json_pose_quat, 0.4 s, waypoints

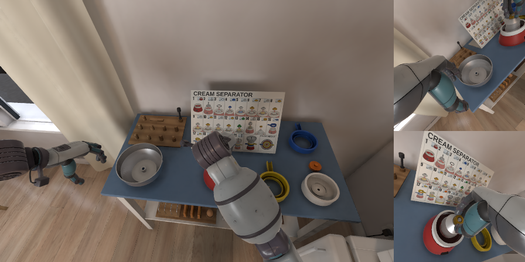R 548 -320 165, 2 -2 -100, 79 -61 3, 25, tips 18 35 153, 34 79 154, 9 81 155. L 521 170 220, 0 0 -100, -87 50 0, 76, tips 21 -9 153, 34 -106 154, 9 -106 154. Base. Camera 147 -222 810, 65 -1 -76, -8 -99 -6
{"right": {"position": [0.548, -0.320, 0.165], "rotation": [0.015, 0.897, 0.442, 0.005], "gripper": 0.025, "thumb": [0.018, 0.035, 0.153], "index": [0.034, 0.079, 0.154], "middle": [0.009, 0.081, 0.155]}, "left": {"position": [0.521, 0.170, 0.220], "rotation": [0.001, -0.502, 0.865, 0.000], "gripper": 0.076, "thumb": [0.021, -0.009, 0.153], "index": [0.034, -0.106, 0.154], "middle": [0.009, -0.106, 0.154]}, "base": [0.000, 0.000, 0.000]}

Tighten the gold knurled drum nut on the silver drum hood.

{"right": {"position": [0.548, -0.322, 0.166], "rotation": [0.013, 0.698, 0.716, 0.008], "gripper": 0.033, "thumb": [0.018, 0.030, 0.153], "index": [0.034, 0.083, 0.154], "middle": [0.009, 0.087, 0.155]}, "left": {"position": [0.520, 0.169, 0.220], "gripper": 0.077}}
